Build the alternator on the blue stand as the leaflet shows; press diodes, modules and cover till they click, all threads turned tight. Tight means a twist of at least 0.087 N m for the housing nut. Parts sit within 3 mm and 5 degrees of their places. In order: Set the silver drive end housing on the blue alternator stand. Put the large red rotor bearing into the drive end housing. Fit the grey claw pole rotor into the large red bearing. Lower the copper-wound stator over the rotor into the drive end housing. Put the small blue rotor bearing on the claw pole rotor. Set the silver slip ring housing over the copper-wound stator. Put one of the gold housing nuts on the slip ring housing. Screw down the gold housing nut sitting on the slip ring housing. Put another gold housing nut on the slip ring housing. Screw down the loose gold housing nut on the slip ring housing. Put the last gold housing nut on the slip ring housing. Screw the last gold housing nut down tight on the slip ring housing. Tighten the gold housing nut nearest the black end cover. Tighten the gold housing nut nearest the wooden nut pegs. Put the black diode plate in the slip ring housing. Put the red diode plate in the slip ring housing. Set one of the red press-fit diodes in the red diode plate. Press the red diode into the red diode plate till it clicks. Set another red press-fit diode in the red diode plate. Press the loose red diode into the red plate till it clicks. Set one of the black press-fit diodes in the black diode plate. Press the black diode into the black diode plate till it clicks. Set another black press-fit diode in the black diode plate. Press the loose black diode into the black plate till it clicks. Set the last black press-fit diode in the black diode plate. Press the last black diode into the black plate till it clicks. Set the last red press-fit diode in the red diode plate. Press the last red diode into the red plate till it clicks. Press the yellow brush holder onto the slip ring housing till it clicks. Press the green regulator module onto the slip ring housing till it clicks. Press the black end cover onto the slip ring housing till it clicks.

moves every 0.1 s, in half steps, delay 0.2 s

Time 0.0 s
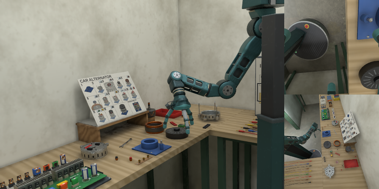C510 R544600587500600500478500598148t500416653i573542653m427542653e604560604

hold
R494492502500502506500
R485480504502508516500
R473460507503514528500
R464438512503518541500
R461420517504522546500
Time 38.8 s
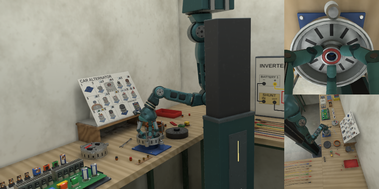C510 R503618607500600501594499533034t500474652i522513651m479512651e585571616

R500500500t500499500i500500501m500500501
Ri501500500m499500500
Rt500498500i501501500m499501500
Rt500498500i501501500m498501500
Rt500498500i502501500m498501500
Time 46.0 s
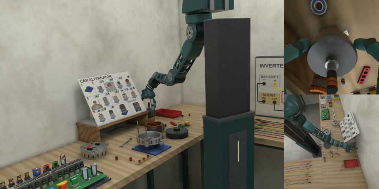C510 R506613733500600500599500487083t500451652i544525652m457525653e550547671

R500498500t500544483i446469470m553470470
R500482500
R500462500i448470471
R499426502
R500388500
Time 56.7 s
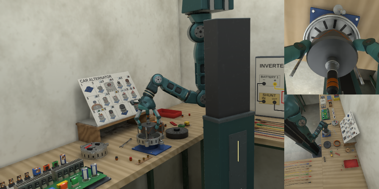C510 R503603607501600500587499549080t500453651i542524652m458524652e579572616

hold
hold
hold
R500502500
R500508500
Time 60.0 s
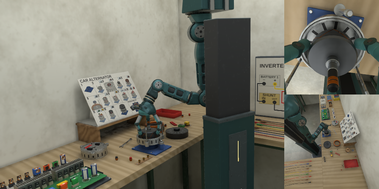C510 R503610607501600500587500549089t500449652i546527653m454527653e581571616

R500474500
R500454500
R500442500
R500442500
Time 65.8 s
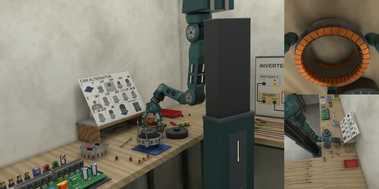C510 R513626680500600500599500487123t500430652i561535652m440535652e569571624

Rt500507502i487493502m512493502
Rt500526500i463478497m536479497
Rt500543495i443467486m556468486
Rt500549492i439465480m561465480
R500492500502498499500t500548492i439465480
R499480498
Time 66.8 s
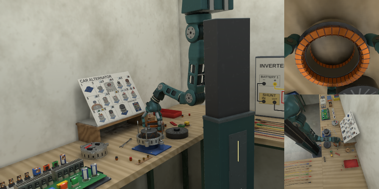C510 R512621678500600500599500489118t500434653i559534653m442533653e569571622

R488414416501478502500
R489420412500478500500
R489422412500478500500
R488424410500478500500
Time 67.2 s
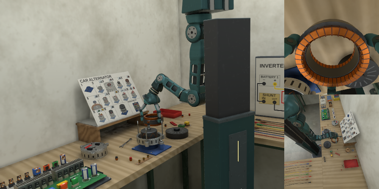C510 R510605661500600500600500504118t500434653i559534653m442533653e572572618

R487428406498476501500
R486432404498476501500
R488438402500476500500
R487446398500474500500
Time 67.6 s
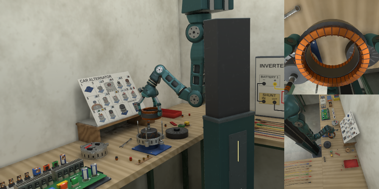C510 R508591642500600500598500521118t500434653i559534653m442533653e571572618

R486464394498472501500
R485488392498472501500
R487520408498476501500
R491552436498484501500
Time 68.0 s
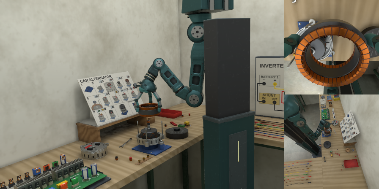C510 R505583620500600501592499540118t500434653i559534653m442533653e567571617

R497562466498492501500
R499548488
R499524498
R500506500
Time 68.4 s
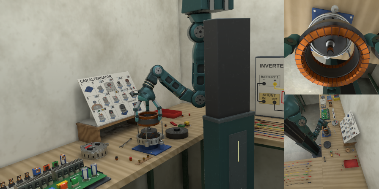C510 R503594607501600501587499549118t500434653i559534653m442533653e575572616

hold
hold
hold
R502500499
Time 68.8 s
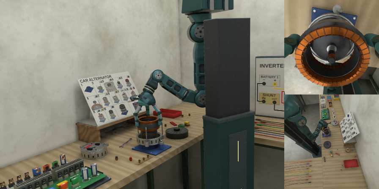C510 R503597607500600500587500549118t500434653i559534653m442533653e576572616

R501508498499498502500
R501512498t500547492i438466480
R502510499500500500500
R500510500
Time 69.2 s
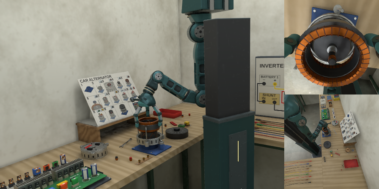C510 R503600607500600500587501550118t500434653i559534653m442533653e578572616

R500510500i438466480
R502504499i438466480
Ri438466480
Ri438466480
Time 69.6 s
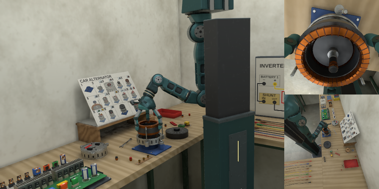C510 R503604607500600500587500550118t500434653i559534653m442533653e580572616

Ri438466480
Ri438466480
Ri438466480
Ri438466480
Ri438466480
Ri438466480
Ri438466480
Ri438466480
Ri438466480
R502498499i438466480
R502510499i438466480
R502518499i437466480
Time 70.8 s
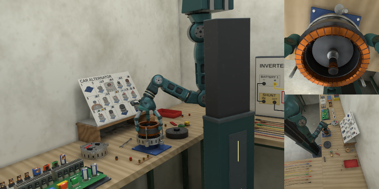C510 R503604607500600500587500550118t500434653i559534653m442533653e580572616

R502518499i437466480
R502512499i437466480
R502508499i437466480
R502502499i437466480
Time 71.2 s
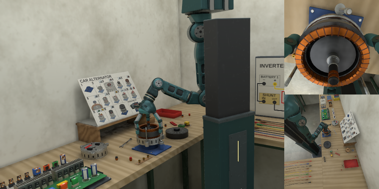C510 R503609607500600500587500550118t500434653i559534653m442533653e582571616

R502498499i437466480
Ri437466480
Ri437466480
Ri437466480
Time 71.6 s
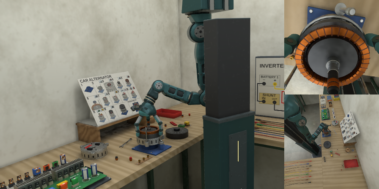C510 R503611607500600500587500550118t500434653i559534653m442533653e582571616

R502498499t500524499i465482497m533481497
R502496499t500499500i500500501m500500501
Ri501500500m499500500
Rt500499500i501501500m499501500
Rt500499500i501500500m499501500
Rt500498500i501501500m498501500
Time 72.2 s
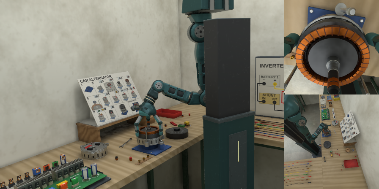C510 R503611607500600500587501550123t500432653i562536653m440535653e582571616

Rt500490499i507504500m493504500
Rt500486499i512507500m489506500
Rt500489500i509505500m491505500
R500500500t500495500i503502500m496502500
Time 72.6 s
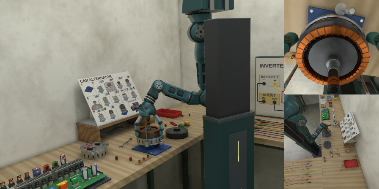C510 R503610607500600500587500550139t500423652i568539653m433538653e582571616

R500494500i498499500
R500482500t500501500
R500464500
R500444500
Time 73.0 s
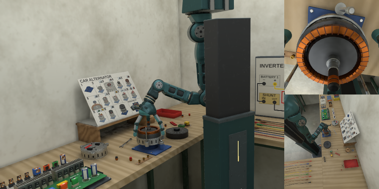C510 R503609607500600500587500550147t500418652i571541653m429541653e582571616

R501440502
R501446502
R500462500
hold
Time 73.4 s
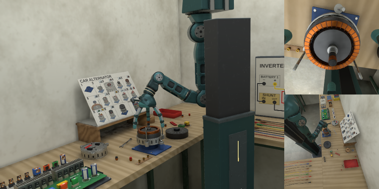C510 R504597607499600500587501550147t500418652i571541653m429541653e577572616

hold
R500500500
hold
R499494513t500506500i495497500m504498500
R501486533501500502500t500511500i490494500m509495500
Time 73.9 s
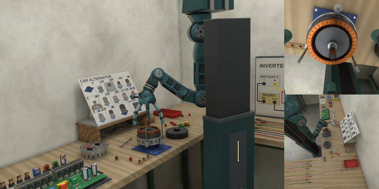C510 R504595607500600500587500550147t500418652i571541653m429541653e575572616

R500474560504504505500t500511500i490494500m510494500
R500464585504510505500t500509500i490494500m509495500
R501456603504516507500t500506500i490494500m509495500
R503456609504522507500t500505500i490494500m509495500
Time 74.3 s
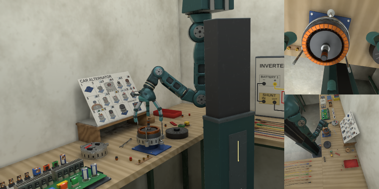C510 R503591616497600501588502548125t500429652i561535653m439535653e573572616

R503456611504528507500t500505500i490494500m509495500
R501456612504532507500t500506500i490494500m509495500
R501458612504534507500t500508500i490494500m509495500
R501462612504534507500t500508500i490494500m510494500
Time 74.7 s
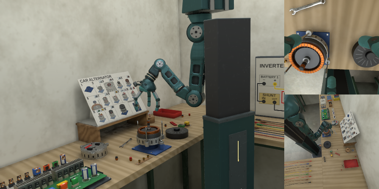C510 R504581640492600504595507531104t500436652i549529653m448530653e565571621

R502462613504532507500t500509500i490494500m510494500
R502462613503530510500t500508500i490494500m510494500
R502464613503526510500t500508500i490494500m511494500
R502468613505520509500t500511500i495497500m510494500
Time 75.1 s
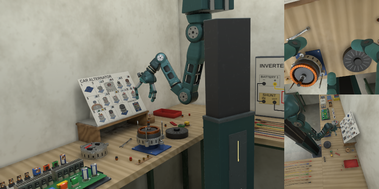C510 R504572665487599508599512507080t500446653i538522653m460523653e558568634

R502470613505516509500t500512500i496498500m505497500
R502472613506510507500t500512500m504498500
R502474615506502507500t500504499i493496498m507496498
R503478617508496506500t500515495i479488491m522488491
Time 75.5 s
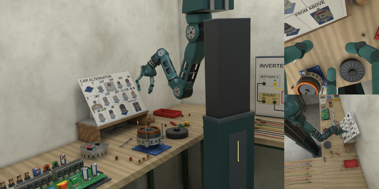C510 R504566690482598512598519493058t500459653i531518653m469518653e554563648

R503484617510490506500t500503500i500500499m500500499
R503492617512482505500t500510498i492495497m508495497
R503504617514474505500t500496502i511507504m488507504
R502518615515468502500
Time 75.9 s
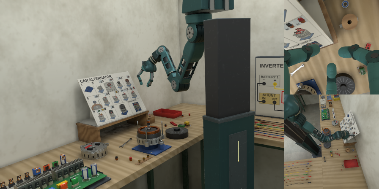C510 R504561716477596516597523500035t500469651i520512649m480512649e554554664

R501538601516468500500t500495502
R500560577514472498500t500498501
R500566548510480499500
R499556521506490500500
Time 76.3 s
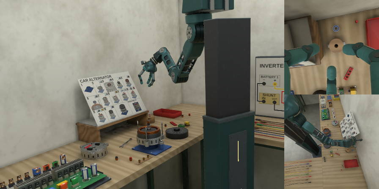C510 R505567739472594520594523523050t500466652i528516652m471517652e556544676

R499536504
hold
hold
hold
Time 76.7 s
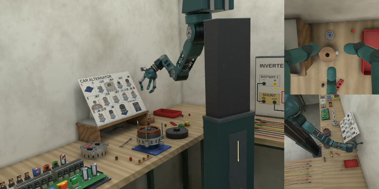C510 R505577744471593521593522531051t500466652i529517652m471517652e556544676

R498502501
hold
hold
hold
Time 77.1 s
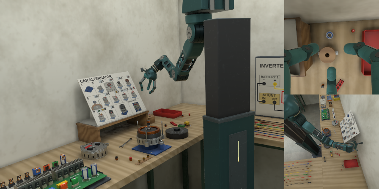C510 R504577744471593521593522531051t500466652i529517652m471517652e556544676

R508488500493512498500t500502500i499499500m502499500
R516476500486526495500t500508500i494496500m507496500
R523464502479540493500t500512500i491495500m510494500
R530454502475552492500t500512500i491495500m510494500
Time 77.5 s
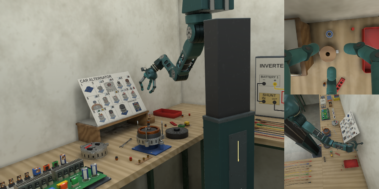C510 R506575744474595519595522521047t500468652i528516652m472516652e556544676

R532448502474558488500t500505500i496498500m504498500
R534448501475560486500t500510496i487493495m513492494
R534450501477560485500t500502500i499499500m501499500
R532452502481558484500t500502501i498499501m502499501
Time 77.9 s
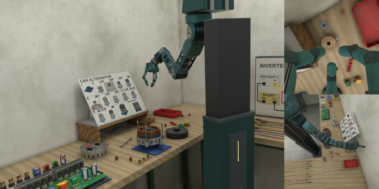C510 R514565744488599509596514477026t500480652i519511651m482510652e555540679

R523462500486546487500t500503499i496498499m504498499
R515474500491530490500t500518490i477487486m523487486
R508488500496514493500t500502499i498499499m502499499
Rt500507497i491495495m509495495
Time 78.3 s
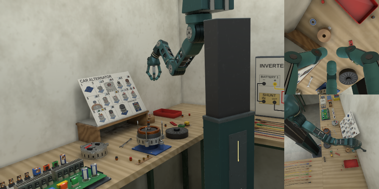C510 R519556744499600500583501445008t500487649i511506649m490506649e552535682

Rt500491505i509505506m490506506
R500500500500500500500t500493504
hold
hold
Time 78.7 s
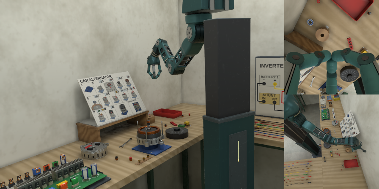C510 R520556744500600500582500443012t500485651i512507651m488507651e552535682

R500506500
R500514500e500516500
R500526500e500530500
R500534500e500538500
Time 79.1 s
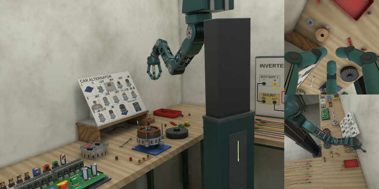C510 R520558744500600500582500443020t500482653i515509652m484509652e552536682

R498542501e499542498
R500552500e501548496
R500554500e501550496
R500546500e501546498
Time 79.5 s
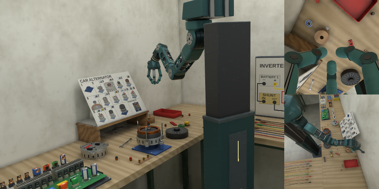C510 R519567744500600500582500443020t500482653i515509652m484509652e552545682

R500542500e500544500
R500544500e499544498
R500542500e499544498
R500542500e500544500
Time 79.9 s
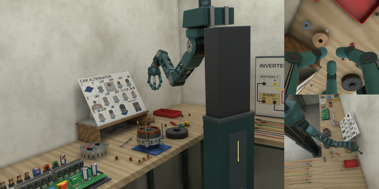C510 R519577744500600500582500443020t500482653i515509652m484509652e552555682

R500544500e499546498
R500546500e499546498
R500544500e499544498
R500538500e500542500
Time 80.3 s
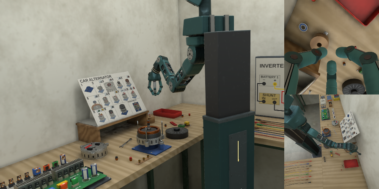C510 R519587744500600500582500443020t500482653i515509652m484509652e552565682

R500540500e500544500
R500544500e500544500
R500544500e499544498
R500542500e499544498
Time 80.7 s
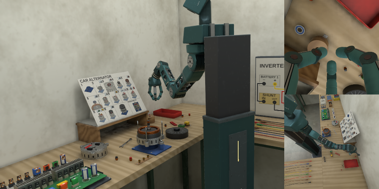C510 R519596744500600500582500443020t500482653i515509652m484509652e552574682

R500542500e500544500
R500540500e500544500
R500534500e499540502
R500524500e499532502
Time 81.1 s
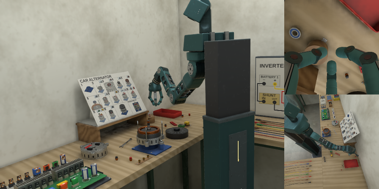C510 R519606744500600500582500443020t500482653i515509652m484509652e552584682

R500514500
hold
hold
hold
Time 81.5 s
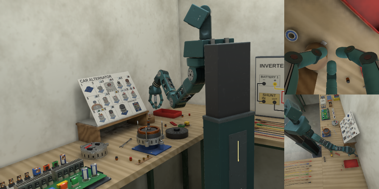C510 R519609744500600500582500443020t500482653i515509652m484509652e552588682

hold
R522502506505498496500
R548502516510494491500
R577504525515490486500
R602502530519486480500
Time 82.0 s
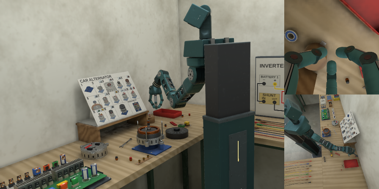C510 R523609745502600502583500444020t500482653i515509652m484509652e554589682

R614500529523482477500
R616498529522480475500
R617496526521478471500
R616490524523476469500
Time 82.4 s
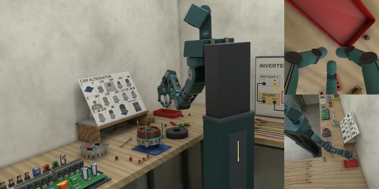C510 R545609752515597519588495454020t500482653i515509652m484509652e563593682

R615486520524474465500
R617482518523472463500
R614478517522466459500
R610472518522460452500
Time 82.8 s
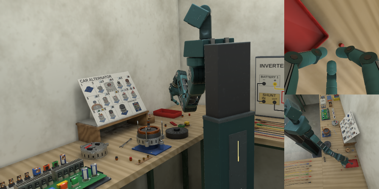C510 R571606758532586539593480468020t500482653i515509652m484509652e573597679

R597468515523456448500
R580464513521454449500
R560464515517452448500
R543464515515450448500
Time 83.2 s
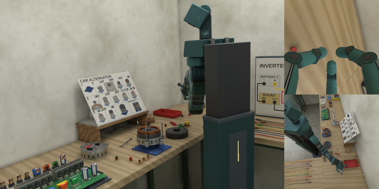C510 R594600762543564564587451490020t500482653i515509652m484509652e581600675

R523466515515448448500
R508470514513448449500
R492474517511446449500
R478476516510446452500
